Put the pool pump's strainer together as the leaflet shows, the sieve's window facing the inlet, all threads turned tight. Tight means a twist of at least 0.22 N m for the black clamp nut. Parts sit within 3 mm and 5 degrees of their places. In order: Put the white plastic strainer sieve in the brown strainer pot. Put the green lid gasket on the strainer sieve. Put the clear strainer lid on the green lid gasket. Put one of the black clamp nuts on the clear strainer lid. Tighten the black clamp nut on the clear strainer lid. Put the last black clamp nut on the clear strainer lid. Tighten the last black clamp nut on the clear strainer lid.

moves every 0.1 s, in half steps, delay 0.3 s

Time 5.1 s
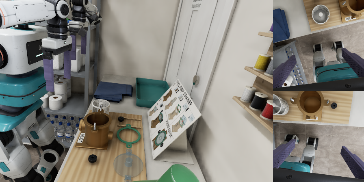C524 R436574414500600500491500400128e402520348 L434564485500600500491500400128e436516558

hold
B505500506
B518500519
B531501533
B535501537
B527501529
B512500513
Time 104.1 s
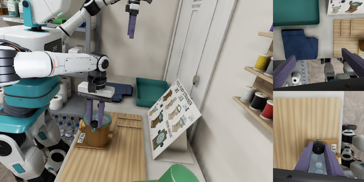C524 R473612406500600500403500526030e429536345 L497535529500600500511500401128e435503552

R500500500502606499500
R500500500502606499500e496490502
R500500500502606499500
R500500500502606499500
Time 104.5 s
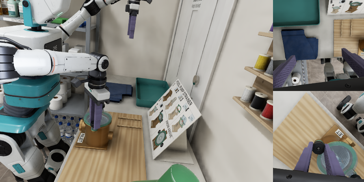C524 R473612406500600500451500587030e429535345 L497535529500600500511500401128e435503552

R500500500502606499500e496490502
R500500500502606499500
R500500500502602499500
R500500500502586499500
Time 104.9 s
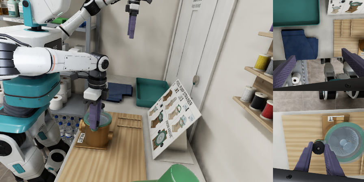C524 R473612405500600500528500596030e429533346 L497535529500600500511500401128e435502552

R500500500502568499500e497492504
R500500500502552499500
R500500500502538499500
R500500500502522499500
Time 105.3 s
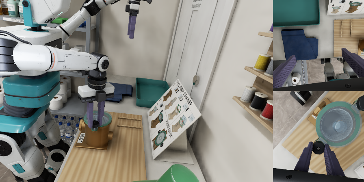C524 R473612405500600500585500553030e429532346 L497535529500600500511500401128e435502552

hold
hold
R500500500500502500518
hold
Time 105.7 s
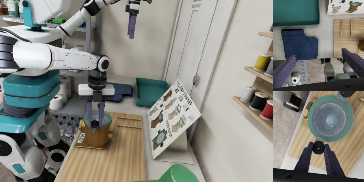C524 R473612405500600500596500528030e428530347 L497535529500600500511500401128e435503552

hold
hold
hold
hold
hold
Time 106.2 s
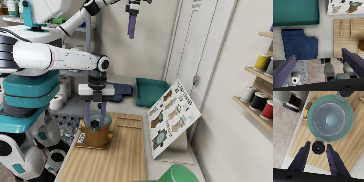C524 R473612405500600500596500527048e428530347 L497535529500600500511500401128e435503552

hold
R496468502
R491434504501500497500
R476418514
R459422525e481464507
R454432529
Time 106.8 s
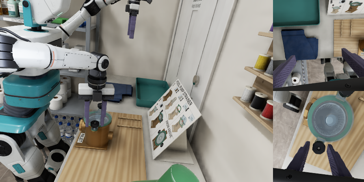C524 R473610406500600500596500527048e428530347 L497535529500600500511500401128e435503552

R459446525499500503500
R476470514
hold
hold
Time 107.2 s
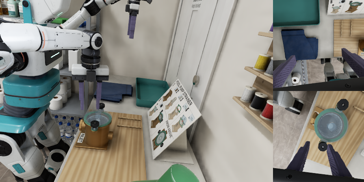C524 R465593410502600500596498527048e423523347 L497535529500600500511500401128e435503552

R500502500
hold
hold
hold
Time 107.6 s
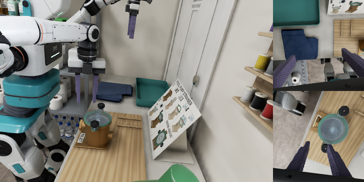C524 R462589412501600500596499527048e423521348 L497535529500600500511500401128e435503552

hold
hold
hold
hold
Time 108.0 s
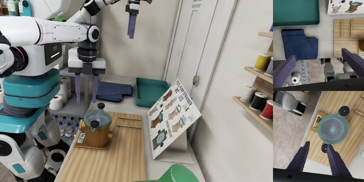C524 R462590412500600500596500527048e423521348 L497535529500600500511500401128e435503552

hold
hold
hold
hold
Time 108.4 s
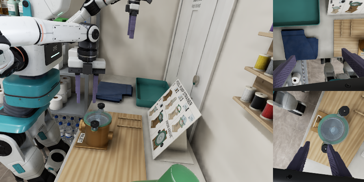C524 R462590412500600500596500527048e423521348 L497535529500600500511500401128e435503552

done
